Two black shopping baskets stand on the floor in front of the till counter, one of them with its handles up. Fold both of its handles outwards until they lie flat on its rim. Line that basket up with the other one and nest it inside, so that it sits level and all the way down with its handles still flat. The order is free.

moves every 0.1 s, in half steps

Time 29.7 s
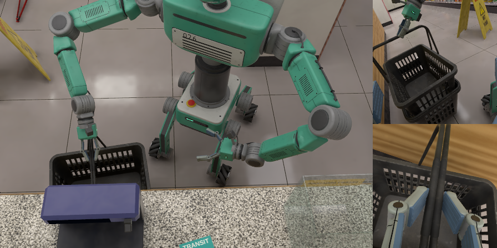C557 R414848431514566426402500482019e384779546 L524830438406515530531505595116e620751414

R503556507
R502542506
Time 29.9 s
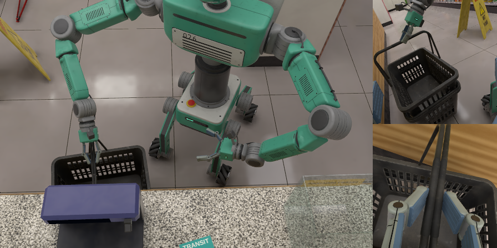C557 R415855431514566426402500482019e385782546 L524830438406515530531505595116e620751414

R503536503
R501534502
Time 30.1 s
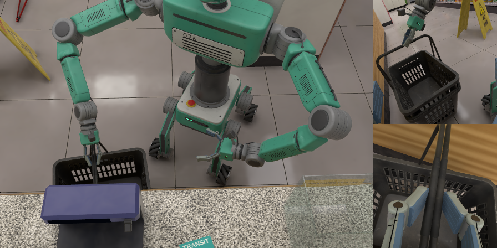C557 R415859431514566426402500482019e386785545 L524830438406515530531505595116e620751414

R503534501
R501528504
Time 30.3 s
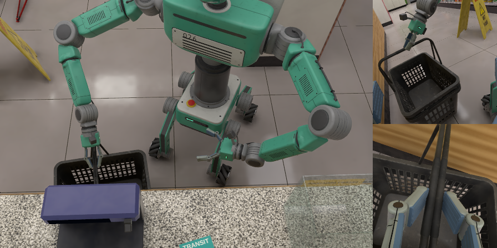C557 R414864431514566426402500482019e387788544 L524830438406515530531505595116e620751414

R501520504
R501508502
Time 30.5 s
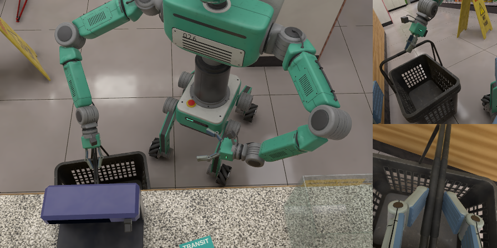C557 R415866431514566426402500482019e388789544 L524830438406515530531505595116e620751414

hold
R501496502
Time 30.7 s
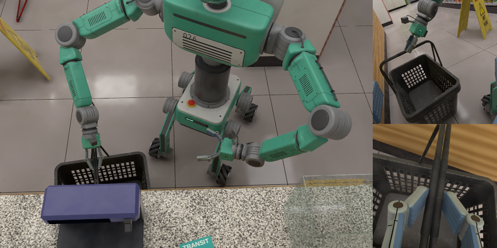C557 R415866431514566426402500482019e388789544 L524830438406515530531505595116e620751414

hold
R503498501500500500530
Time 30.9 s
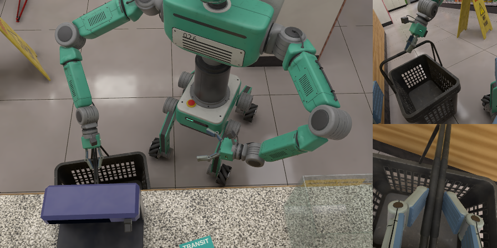C557 R415866431514566426402500482019e388789544 L524830438406515530531505595116e620751414

hold
hold
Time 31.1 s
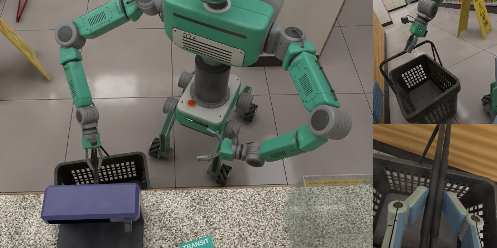C557 R415866431514566426402500482022e388789544 L524830438406515530531505595116e620751414

hold
R501498502
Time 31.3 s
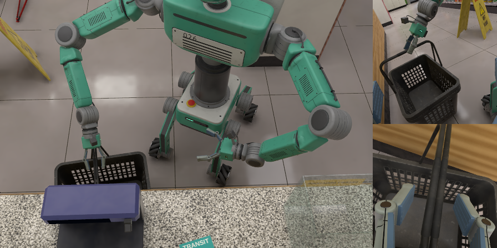C557 R415866431514566426402500482049e388790544 L524830438406515530531505595116e620751414

hold
R499496503
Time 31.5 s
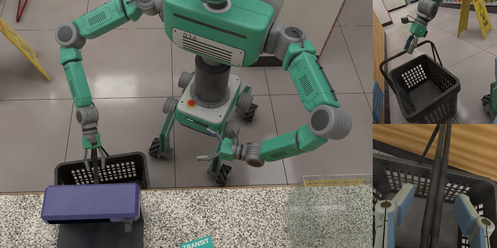C557 R415866431514566426402500482049e388790544 L524830438406515530531505595116e620751414

R498488512
R497478525500500500460
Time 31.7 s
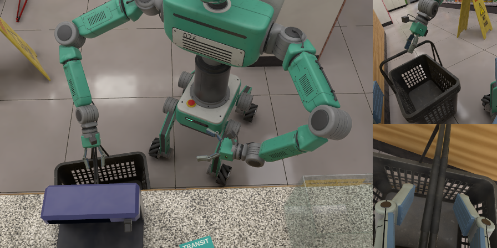C557 R414866432514566426402500482049e388789545 L524830438406515530531505595116e620751414

R491466549498500501500
R485464572496500500460
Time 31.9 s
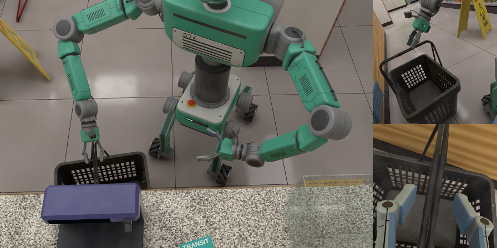C557 R413861439513565425402500482036e386787550 L524830438406515530531505595116e620751414

R482476595493500498460
R483492604492500497476
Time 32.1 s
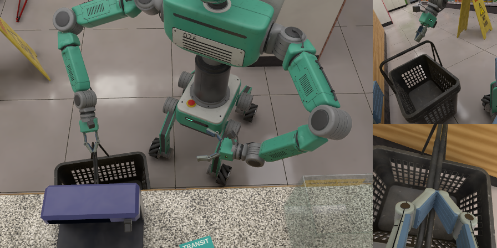C557 R411860446513564424402500482000e384785560 L524830438406515530531505595116e620751414

R483508604490498497500
R483522599491498499500
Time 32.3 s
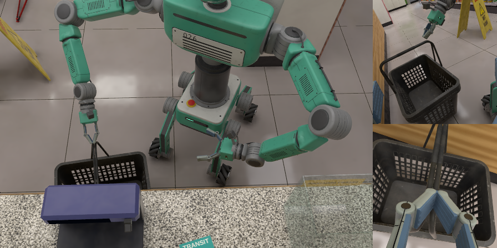C557 R409861460515560421402500482000e384783571 L524830438406515530531505595116e620751414

R486550585
R491574564497500499500
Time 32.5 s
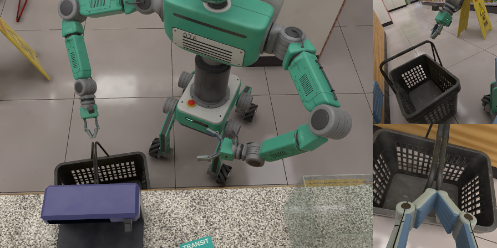C557 R407867469515559421402500482000e386785579 L524830438406515530531505595116e620751414

R496590538
R497594520
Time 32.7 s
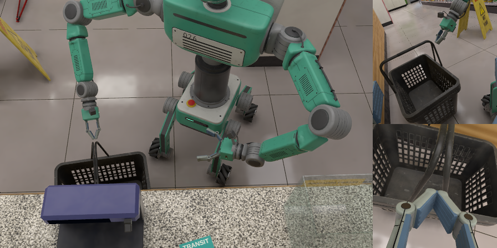C557 R407878472515559420402500482000e390792582 L524830438406515530531505595116e620751414

R501580502
R505564490
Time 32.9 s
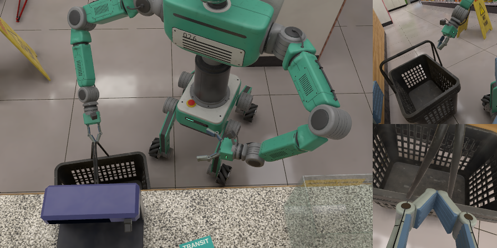C557 R407887472515559420402501482000e393799581 L524830438406515530531505595116e620751414

R506542472
R507524458
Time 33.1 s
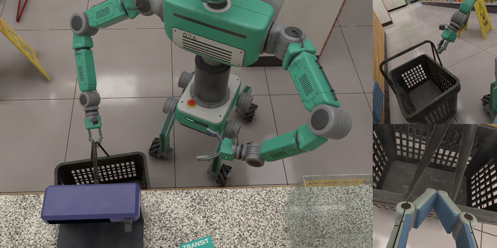C557 R407891468515558420402500482000e395804578 L524830438406515530531505595116e620751414

R508514460
R507508469
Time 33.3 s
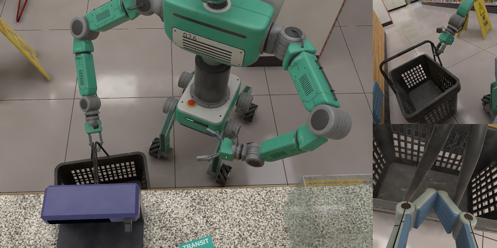C557 R408893464515559420402500482000e395806573 L524830438406515530531505595116e620751414

R504500483
hold
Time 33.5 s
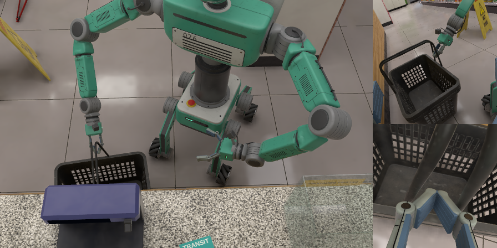C557 R408893463515559420402500482000e396807571 L524830438406515530531505595116e620751414

R503496501
hold
R504496500
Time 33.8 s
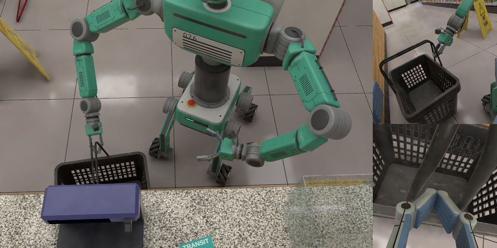C557 R408893463515559420402500482000e396807571 L524830438406515530531505595116e620751414

R515492500
R529490504
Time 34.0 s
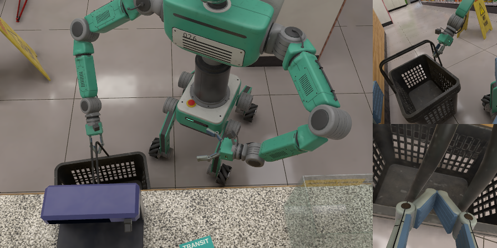C557 R409892463515559420402500482000e396807571 L524830438406515530531505595116e620751414

R552488506
R569486507
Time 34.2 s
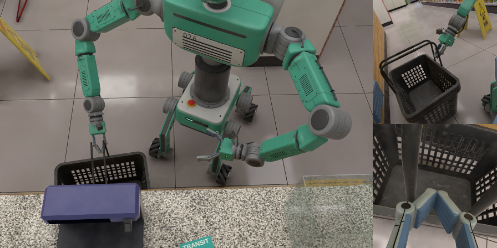C557 R412892463515559421402500482000e397808573 L524830438406515530531505595116e620751414

R576490509
R575500511
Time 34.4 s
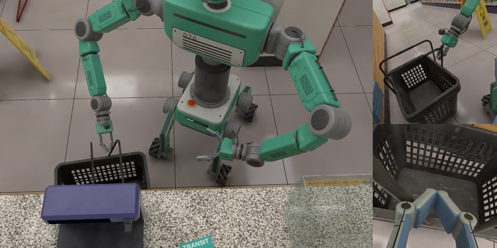C557 R420891464515559421402500482000e400811576 L524830438406515530531505595116e620751414

R573514512
R567524512
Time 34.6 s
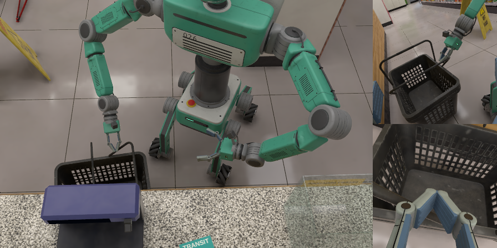C557 R430892465515559421402500482000e404815578 L524830438406515530531505595116e620751414

R556536510
R544544508
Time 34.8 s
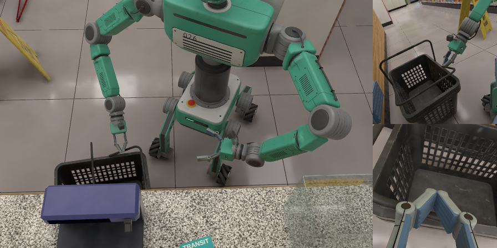C557 R437896466515559420402500482000e408820579 L524830438406515530531505595116e620751414

R528540506
R510524503
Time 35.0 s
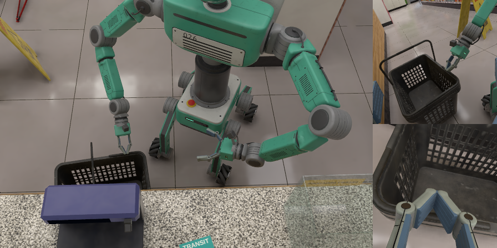C557 R440900467515559421402500482000e413824579 L524830438406515530531505595116e620751414

R484492498
R459462495
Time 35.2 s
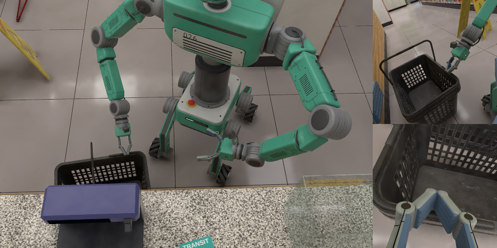C557 R439901467515559420402500482000e412824579 L524830438406515530531505595116e620751414

R429450489
R411454486
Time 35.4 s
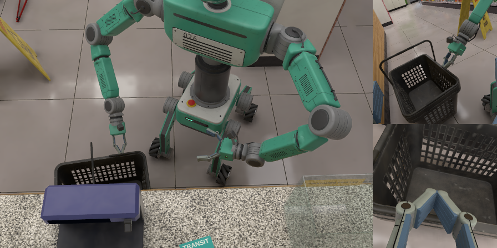C557 R432896466515559420402500482000e406818578 L524830438406515530531505595116e620751414

R401466483
R399478484
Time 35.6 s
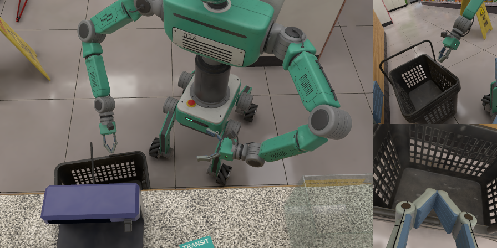C557 R421893464515559420402500482000e400812575 L524830438406515530531505595116e620751414

R408484485
R417486485
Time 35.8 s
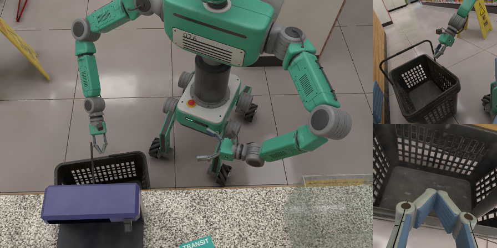C557 R413892463515559420402500482000e396807572 L524830438406515530531505595116e620751414

R424490487
R425492484
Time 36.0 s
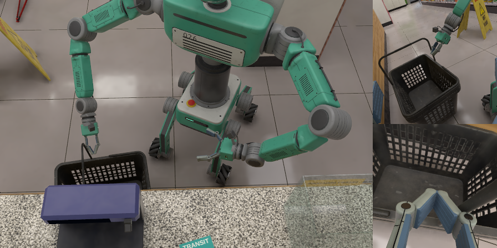C557 R404891461515559420402500482000e393803568 L524830438406515530531505595116e620751414

R425498484
R426504486
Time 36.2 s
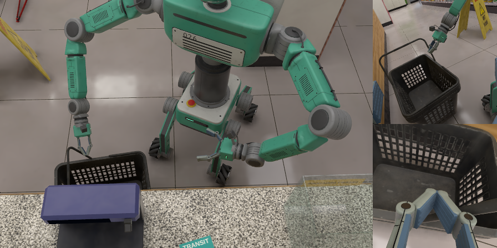C557 R394891459515559420402500482000e391801564 L524830438406515530531505595116e620751414

R433516488
R439526487
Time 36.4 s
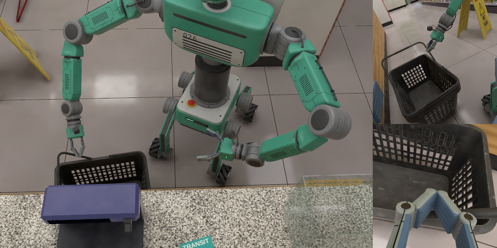C557 R386893457515559420402500482000e391800559 L524830438406515530531505595116e620751414

R451536489
R461542494
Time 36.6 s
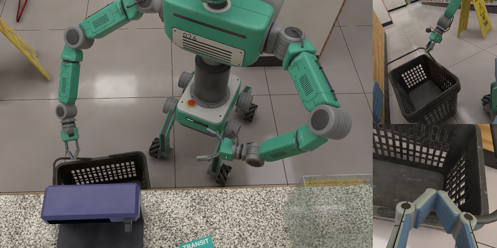C557 R380897456515559420402501481000e393803554 L524830438406515530531505595116e620751414

R475538497
R487528499
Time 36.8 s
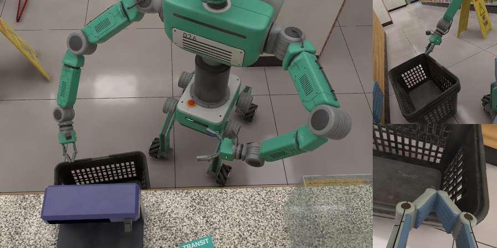C557 R378901456515559420402500481000e396807549 L524830438406515530531505595116e620751414

R494514500
hold
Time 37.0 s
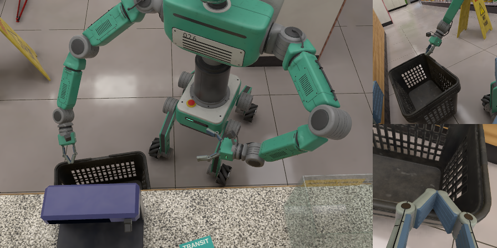C557 R376904455515559420402500481000e398809547 L524830438406515530531505595116e620751414

hold
R502496499
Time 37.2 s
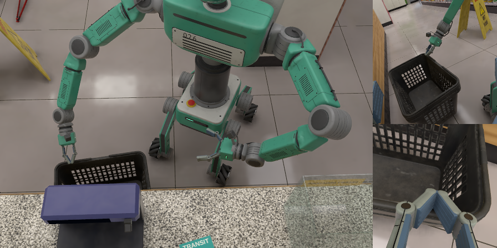C557 R376904455515559420402500482000e398809547 L524830438406515530531505595116e620751414

hold
R503494501
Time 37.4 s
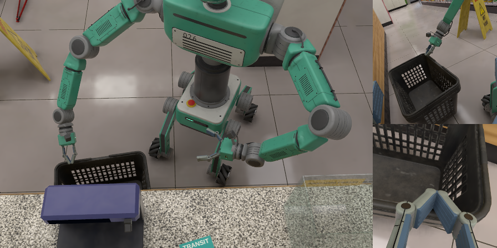C557 R376904455515559420402500482000e398809547 L524830438406515530531505595116e620751414

R500482504
R495466510
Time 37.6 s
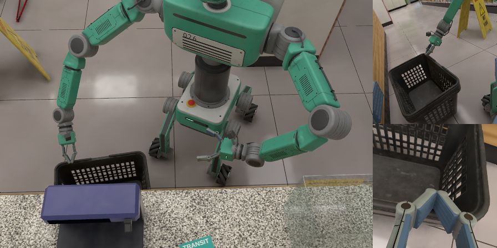C557 R376902456515559420402500482000e397808548 L524830438406515530531505595116e620751414

R492440518
R492416524500500500540
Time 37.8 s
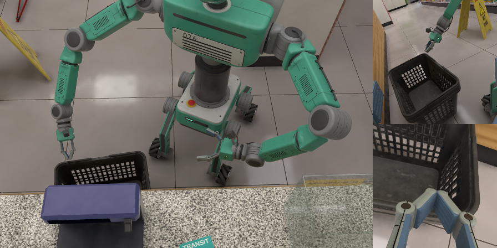C557 R375897457515559420402500482000e393803553 L524830438406515530531505595116e620751414

R489400526503500501540
R490396523505500502540e459412548
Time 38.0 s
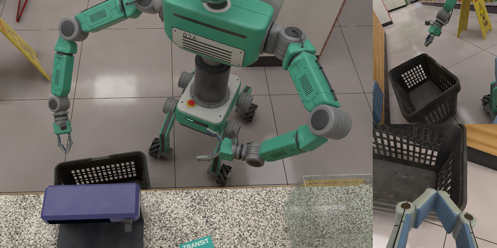C557 R374884461514560421402499482005e388794559 L524830438406515530531505595116e620751414

R492398523507500502540e466412539
R493406520507498502540e473416525
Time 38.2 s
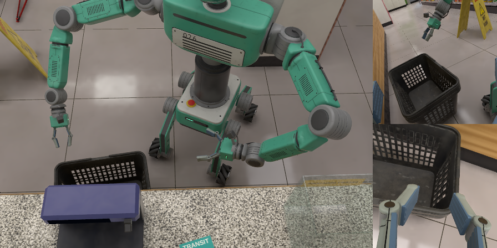C557 R373874463513562423402499482046e384784564 L524830438406515530531505595116e620751414

R492428514506498500540e482438515
R497456508504500499540e491462506
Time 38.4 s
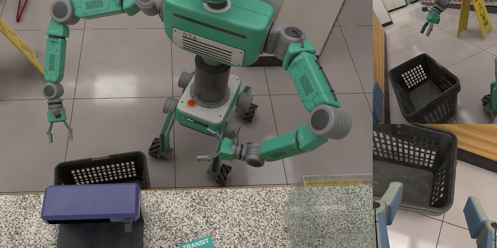C557 R372867464513564424402500482086e382777566 L524830438406515530531505595116e620751414

R500478504502500499540e496484501
R500488500500500500520e499496498
